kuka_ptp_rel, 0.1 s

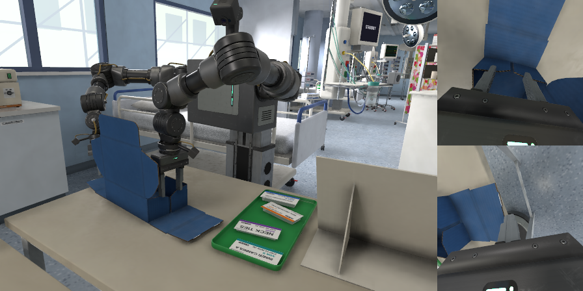R joints 95 56 -120 112 -46 -3 -37, 479 -314 31, 14 29 -95, 0 -96 -30, 0. L joints 104 14 -118 108 -63 5 93, 475 113 86, 0 -1 -100, 100 0 0, 59. Torso joints 711. Base. Camera 1013 764 459, -73 -63 -27, -65 76 2

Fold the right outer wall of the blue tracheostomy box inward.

R: PTP_REL {A1 -0.87, A2 -0.25, A3 0.39, A4 -0.30, A5 1.08, A6 0.28, A7 -0.14}
L: PTP_REL {A1 -0.02, A2 0.04, A3 -0.02, A4 -0.01, A5 0.02, A6 -0.01, A7 -0.05}
L: GRIP(59.9)
